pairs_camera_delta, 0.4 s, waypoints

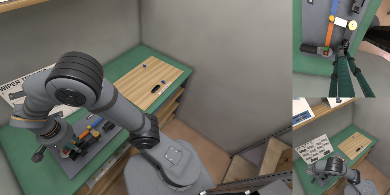R -328 230 612, 1 60 80, 94 -27 20, 31. Camera 732, 0 -61 -79

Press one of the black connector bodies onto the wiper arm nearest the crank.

position x=+2 y=+10 z=+11 rotation rx=-0.8 ry=-0.4 rz=-0.1 grip=-31
